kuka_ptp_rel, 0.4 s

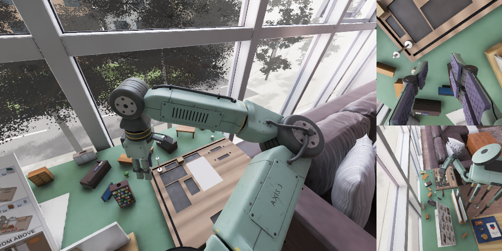R joints 51 104 -62 130 119 -99 4, 531 106 149, 1 5 -100, -99 15 0, 36. Torso joints 568. Base. Head -4 37. Camera 243 -6 531, 80 -6 -60, -7 -100 0

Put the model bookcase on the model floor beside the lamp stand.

PTP_REL {A1 -11.99, A2 1.71, A3 0.21, A4 -2.11, A5 1.09, A6 -1.56, A7 -9.80}
